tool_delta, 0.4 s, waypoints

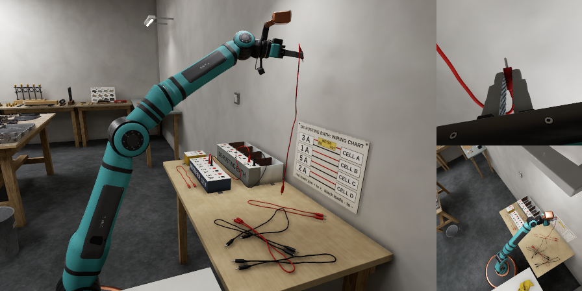R 316 -50 1093, 99 14 2, -1 -6 100, 10. Camera 619, 0 28 96, 100 -1 0

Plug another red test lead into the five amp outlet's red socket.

R481501498500495494490
